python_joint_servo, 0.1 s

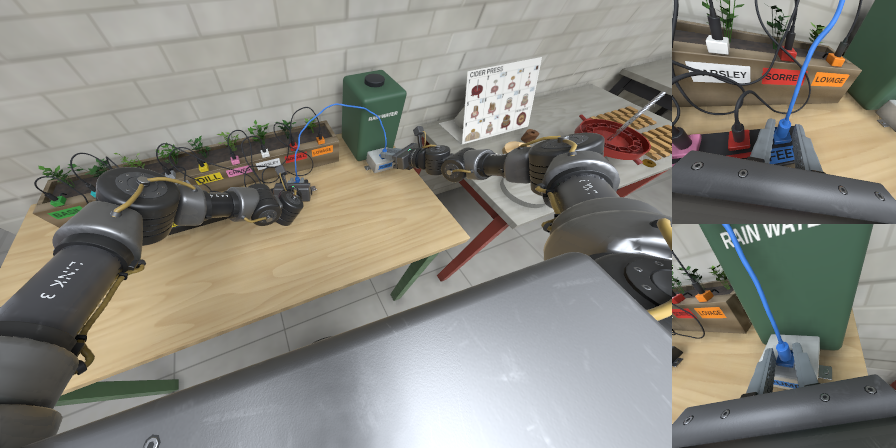R joints 69 53 -110 69 14 5 -91, 727 -422 76, 84 36 -41, 40 -92 0, 25. L joints 79 -3 -128 70 -5 -51 -53, 702 -65 60, 87 -27 -42, -30 -95 0, 25. Torso joints 751. Base. Camera 119 -22 635, 53 -17 -83, -31 -95 0
right.servo_j([1.212, 0.922, -1.923, 1.196, 0.249, 0.086, -1.593])
right.gripper.move(0.025)
left.servo_j([1.374, -0.050, -2.228, 1.228, -0.082, -0.898, -0.929])
left.gripper.move(0.025)
torso.move(0.751)
base.move(0.000, 0.000, 0.000)

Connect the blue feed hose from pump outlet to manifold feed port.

right.servo_j([1.249, 1.041, -1.934, 1.361, 0.236, 0.048, -1.632])
left.servo_j([1.417, 0.013, -2.206, 1.441, -0.107, -1.035, -0.922])
